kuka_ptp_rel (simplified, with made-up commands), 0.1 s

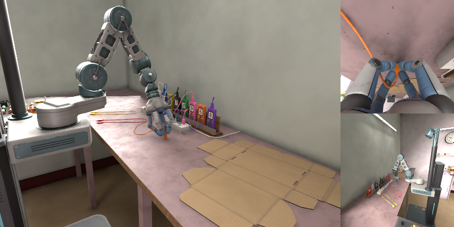R joints -20 22 22 141 31 13 34, 466 -122 36, 1 -50 -86, 72 -60 36, 16, tips 0 -17 158, 17 0 157, 0 18 158, -18 0 157. Torso joints 574. Base. Camera -42 -921 416, 54 79 -30, 83 -56 1

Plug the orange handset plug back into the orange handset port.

PTP_REL {A1 -0.01, A2 -0.01, A3 0.19, A4 -0.03, A5 -0.01, A6 -0.12, A7 0.10}
GRIP(16.1)
